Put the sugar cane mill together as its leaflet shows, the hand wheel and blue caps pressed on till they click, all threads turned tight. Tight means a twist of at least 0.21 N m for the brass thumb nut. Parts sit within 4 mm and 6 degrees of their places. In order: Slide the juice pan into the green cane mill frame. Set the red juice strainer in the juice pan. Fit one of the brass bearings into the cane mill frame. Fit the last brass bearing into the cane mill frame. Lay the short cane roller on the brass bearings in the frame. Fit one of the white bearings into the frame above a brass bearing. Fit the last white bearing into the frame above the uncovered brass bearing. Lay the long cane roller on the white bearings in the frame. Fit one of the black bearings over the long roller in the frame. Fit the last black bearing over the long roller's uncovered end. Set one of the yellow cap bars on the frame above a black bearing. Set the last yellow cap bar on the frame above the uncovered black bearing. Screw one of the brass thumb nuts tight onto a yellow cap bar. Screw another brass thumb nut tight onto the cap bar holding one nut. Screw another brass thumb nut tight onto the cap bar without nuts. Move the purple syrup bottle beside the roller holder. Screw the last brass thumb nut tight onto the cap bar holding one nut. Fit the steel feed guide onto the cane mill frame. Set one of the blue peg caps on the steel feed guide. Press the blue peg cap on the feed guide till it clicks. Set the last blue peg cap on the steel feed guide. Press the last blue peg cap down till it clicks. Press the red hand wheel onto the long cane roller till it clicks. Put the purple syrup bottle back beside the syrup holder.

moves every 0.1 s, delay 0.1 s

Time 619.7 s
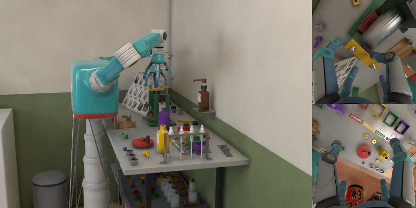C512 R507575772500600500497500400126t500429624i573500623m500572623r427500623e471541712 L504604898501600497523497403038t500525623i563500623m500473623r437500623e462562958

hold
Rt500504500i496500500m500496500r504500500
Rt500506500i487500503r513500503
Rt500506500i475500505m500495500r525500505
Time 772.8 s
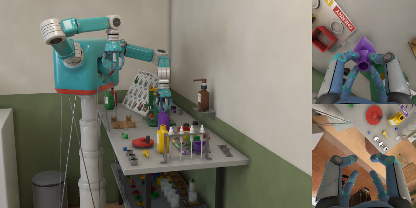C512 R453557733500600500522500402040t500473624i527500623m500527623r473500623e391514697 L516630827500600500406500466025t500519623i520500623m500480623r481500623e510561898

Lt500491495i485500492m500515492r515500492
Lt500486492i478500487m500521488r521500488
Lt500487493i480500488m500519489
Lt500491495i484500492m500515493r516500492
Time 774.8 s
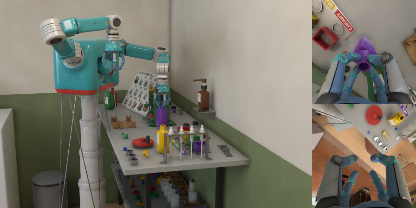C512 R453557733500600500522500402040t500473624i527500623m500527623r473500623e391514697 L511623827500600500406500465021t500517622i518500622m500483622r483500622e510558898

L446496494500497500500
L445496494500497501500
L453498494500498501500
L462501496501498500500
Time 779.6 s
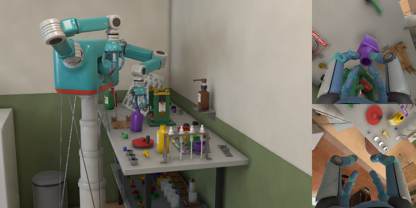C512 R453557733500600500522500402040t500473624i527500623m500527623r473500623e391514697 L480623822500600500408500460030t500521622i522500623m500478622r479500622e509560888

Lt500502500i502500500m500498500r497500500
Lt500503501r496500501
Lm500498501
Lt500502501m500498501
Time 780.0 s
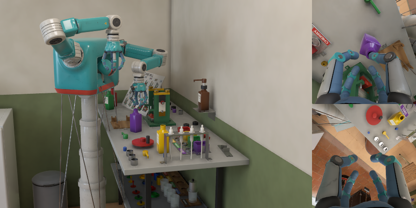C512 R453557733500600500522500402040t500473624i527500623m500527623r473500623e391514697 L480621822500600500408500460033t500523623i524500623m500477622r476500622e509559888

Lt500503500i502500500m500497500r497500500
L503499501500495500500t500505500i505500500m500495500r495500500
L509499502500487500500t500505500
L520499503500476500500
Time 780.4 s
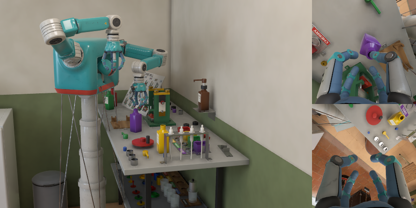C512 R453557733500600500522500402040t500473624i527500623m500527623r473500623e391514697 L481621823500600500411500455041t500527623i527500623m500473623r473500623e509560890

L529499504500466500500
L535499505500458500500
L538499506500455500500
L538499506500454500500
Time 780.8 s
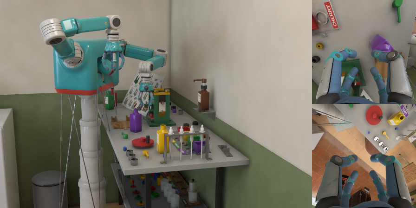C512 R453557733500600500522500402040t500473624i527500623m500527623r473500623e391514697 L495621825500600500446500416045t500530623i529500623m500471623r471500623e510561896

L537501506500453500500
L536506505501454500500
L534512505501454500500
L530518504500454500500
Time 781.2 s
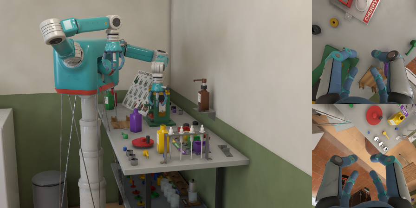C512 R453557733500600500522500402040t500473624i527500623m500527623r473500623e391514697 L511623827499600500513500401046t500530623i529500623m500471623r471500623e509563900

L528522504500454499500
L527525504500455499500
L527525504500455500500
L527525504500455500500
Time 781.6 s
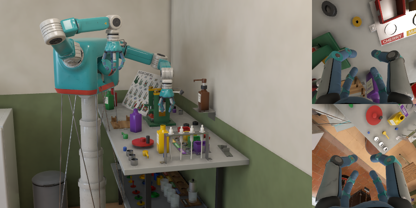C512 R453557733500600500522500402040t500473624i527500623m500527623r473500623e391514697 L523633829500600500573500431046t500530623i529500623m500471623r471500623e507570899

L528525504500454500500
L527524503500456500500
L525524504500458500500
L520519503500466499500
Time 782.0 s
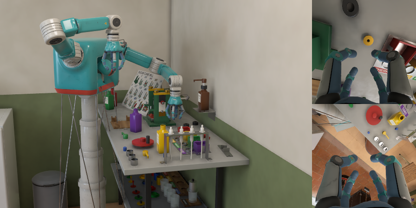C512 R453557733500600500522500402040t500473624i527500623m500527623r473500623e391514697 L535645831499600500600501492046t500530623i529500623m500471623r471500623e504576894

L514512502500476499500
L507505501500487499500
L502501501
hold
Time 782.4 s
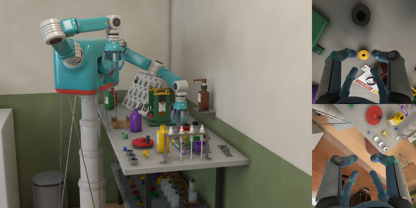C512 R453557733500600500522500402040t500473624i527500623m500527623r473500623e391514697 L541650832500600500597500523046t500530623i529500623m500471623r471500623e503578892

hold
L499502499
L498507499
L498513499
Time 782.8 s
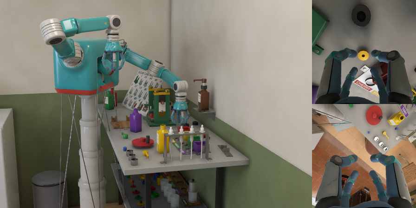C512 R453557733500600500522500402040t500473624i527500623m500527623r473500623e391514697 L541651832500600500597500522046t500530623i529500623m500471623r471500623e503579891

L499516500
L499514500
L499511500
hold
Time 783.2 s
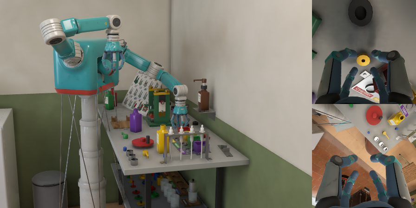C512 R453557733500600500522500402040t500473624i527500623m500527623r473500623e391514697 L540657831500600500598500522046t500530623i529500623m500471623r471500623e501581888

L499500500500500500500
hold
hold
Lt500492500i493500500m500508500r508500500
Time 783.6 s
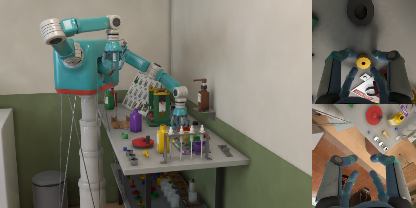C512 R453557733500600500522500402040t500473624i527500623m500527623r473500623e391514697 L540659832500600500597500522046t500530623i529500623m500471623r471500623e501582888

Lt500488500i489500500m500512500r512500500
Lt500488500i489500500m500512500r512500500
Lt500496500i494500500m500506500r506500500
Lt500495498i493500497m500507497r507500497
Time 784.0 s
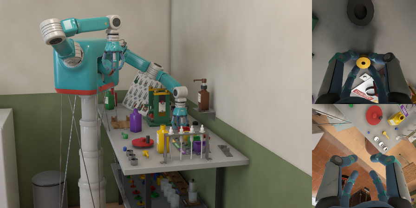C512 R453557733500600500522500402040t500473624i527500623m500527623r473500623e391514697 L540658831500600500597500522026t500519623i521500623m500480624r481500623e501582888

Lt500491495i487500494m500514493r512500494
Lt500486493i481500490m500520489r518500490
hold
Lt500490495i486500493m500515492r513500493
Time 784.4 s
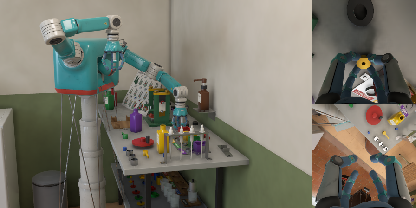C512 R453557733500600500522500402040t500473624i527500623m500527623r473500623e391514697 L540658832500600500597500522022t500518622i519500622m500482622r483500622e501582888

Lm500514493r512500494
hold
hold
L499492500
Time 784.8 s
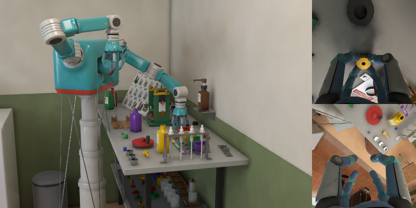C512 R453557733500600500522500402040t500473624i527500623m500527623r473500623e391514697 L540659832500600500597500522023t500518622i519500622m500482622r483500622e501582888

L499484500
L500480501
L499482501i485500493m500515493r513500494
L499489500t500488494i483500491m500517491r516500492
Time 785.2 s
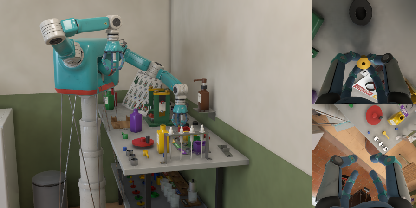C512 R453557733500600500522500402040t500473624i527500623m500527623r473500623e391514697 L540653832500600500597500522023t500518622i519500622m500482622r483500622e503579891

L499495500t500487493i481500490m500519490r518500491
Lt500486493i480500489m500520489r519500490
hold
L500497501r518500490
L499488503500497500500
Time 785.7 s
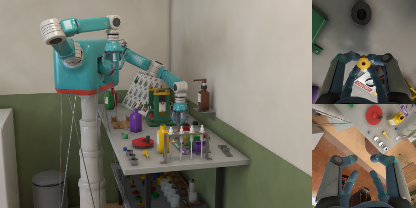C512 R453557733500600500522500402040t500473624i527500623m500527623r473500623e391514697 L540651832500600500597500522022t500518622i519500622m500482622r483500622e503578891

L497477506500493500500e504496514
L495461511500489500500
L493449516500485501500
L493440517500483501500
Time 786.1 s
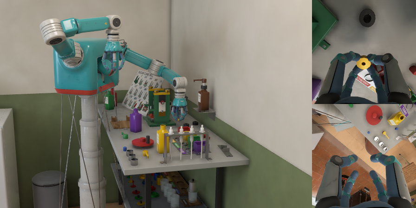C512 R453557733500600500522500402040t500473624i527500623m500527623r473500623e391514697 L539636836500600500593500537022t500518622i519500622m500482622r483500622e506574900

L493438518500482500500
L493438518501481500500
L492440518501481501500
L490445523500481501500
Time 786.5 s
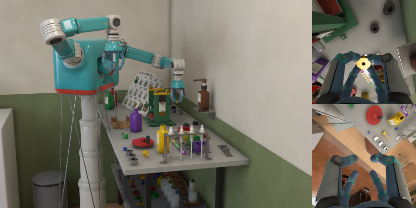C512 R453557733500600500522500402040t500473624i527500623m500527623r473500623e391514697 L536613842500600500581500559022t500518622i519500622m500482622r483500622e509563911

L488455530500481501500e500476530
L484472542500482501500e494479543
L479485552500481500500e487487552
L476495559501481501500e479495558
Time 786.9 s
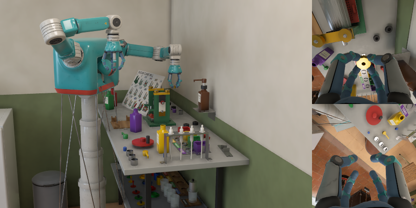C512 R453557733500600500522500402040t500473624i527500623m500527623r473500623e391514697 L530597857500600500562500579022t500518622i519500622m500482622r483500622e506555929

L475498561501481501500e473492559
L476499561500481501500e466490559
L476499560500481501500e461487555
L478501555500483500500e459482548
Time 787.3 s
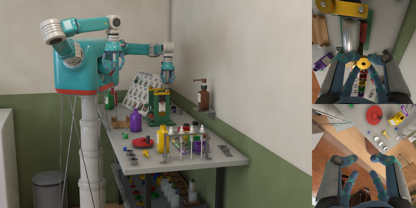C512 R453557733500600500522500402040t500473624i527500623m500527623r473500623e391514697 L519596887500600500533500594022t500518622i519500622m500482622r483500622e492550954

L481503546500486500500t500491496i486500494m501514494r511500495e462481537
L487504530501491501500e474485523
L494505516501495501500m501514493e486492512
L498503506t500490495
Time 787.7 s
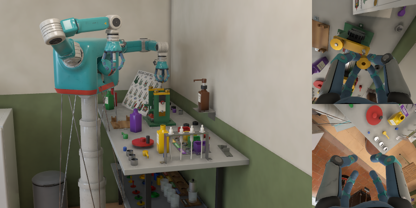C512 R453557733500600500522500402040t500473624i527500623m500527623r473500623e391514697 L513598901500600500519500598023t500518622i519500622m500482623r483500622e480544965

hold
hold
L499499500
hold
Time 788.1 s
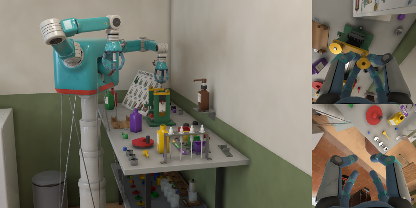C512 R453557733500600500522500402040t500473624i527500623m500527623r473500623e391514697 L513599901500600500519500598023t500518622i519500622m500482622r483500622e480544965

hold
L500499500
L500500500
hold
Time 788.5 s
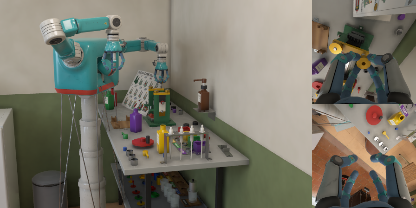C512 R453557733500600500522500402040t500473624i527500623m500527623r473500623e391514697 L513599901500600500519500598023t500518622i519500622m500482622r483500622e480544965

hold
hold
L500500498
L500502497
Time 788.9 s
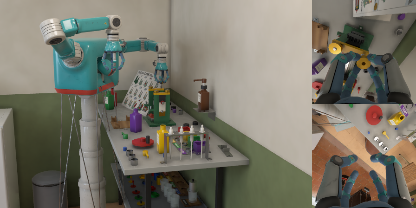C512 R453557733500600500522500402040t500473624i527500623m500527623r473500623e391514697 L513600901499600500519500598023t500518622i519500622m500482622r483500622e480544965

L500502497
L500502497
hold
hold
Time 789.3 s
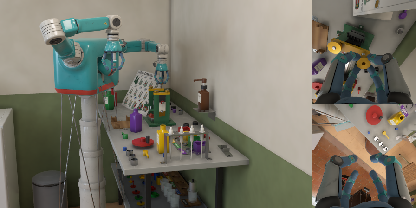C512 R453557733500600500522500402040t500473624i527500623m500527623r473500623e391514697 L514601900499600500519500598023t500518622i519500622m500482622r483500622e481546964

L499499500
hold
Li486501493m501514493r511501495
L499501500500500499500
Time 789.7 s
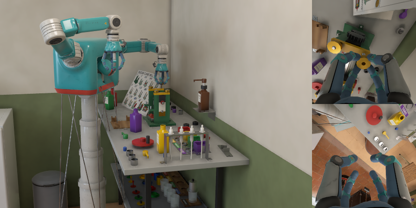C512 R453557733500600500522500402040t500473624i527500623m500527623r473500623e391514697 L514601900500600500519500598023t500518622i519500622m500482622r483500622e481546964

L499503500
L499504501
L499505501501500500500
Lt500490495i485501492m501515492r512501494
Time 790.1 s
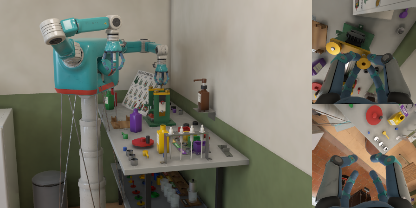C512 R453557733500600500522500402040t500473624i527500623m500527623r473500623e391514697 L514603900501600501519499598022t500518622i519500622m500482622r483500622e481546964

Lt500488494i483501491m501518491r515501493
Lt500487493i481501490m501520489r517501491
Lt500486493i481501490m501520489r518501491
Li481501490m501520489r518501491
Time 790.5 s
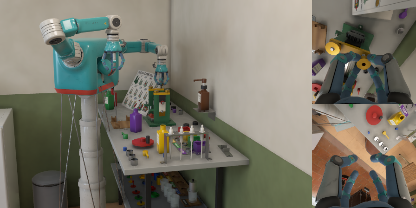C512 R453557733500600500522500402040t500473624i527500623m500527623r473500623e391514697 L514603900501600501519499598022t500517622i518500621m500482622r483500622e481547964

L499500501i481501490m501520489r518501491
L499497501
L499498501
L498499501
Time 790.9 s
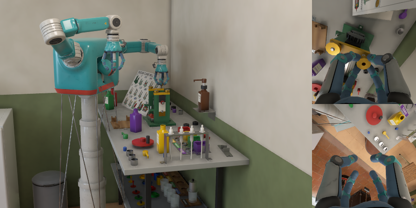C512 R453557733500600500522500402040t500473624i527500623m500527623r473500623e391514697 L514602900500600501519499598022t500517622i518500621m500482622r483500622e481546964

L498502501
L499503501
hold
L499500500t500491496i487501495m501514494r512501495
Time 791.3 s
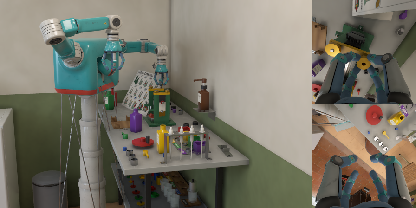C512 R453557733500600500522500402040t500473624i527500623m500527623r473500623e391514697 L513604900500600501519499598022t500517622i518500621m500482622r483500622e481547965

Li487501495m501514494r512501495
Li487501494r512501495
L499500500500497500500t500490495i486501493m501515493r512501494
L499504500500483500500
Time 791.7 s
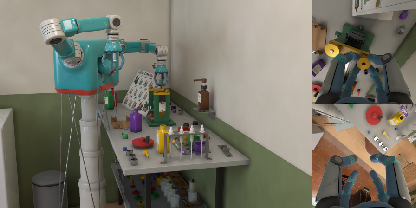C512 R453557733500600500522500402040t500473624i527500623m500527623r473500623e391514697 L513604900500600501518499598023t500518622i519500622m500482622r482500622e481547965

L499508501500475500500t500489495i485501493r513501494
L499506501500501500500
L499502500500535500500
L499501500500553500500t500488494i483501491m501518491r515501493
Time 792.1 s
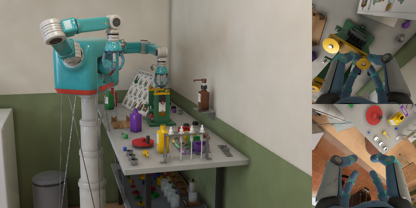C512 R453557733500600500522500402040t500473624i527500623m500527623r473500623e391514697 L513606900501600501511499599023t500518622i519500622m500482622r482500622e481548965

L499501501500557501500t500486492i481501489m500520489r517501491
L499501501500557501500t500485492i479501488m500522488r520501490
L499501501500558501500i479501489r520501490
L499501501500558500500i479501489r519501490
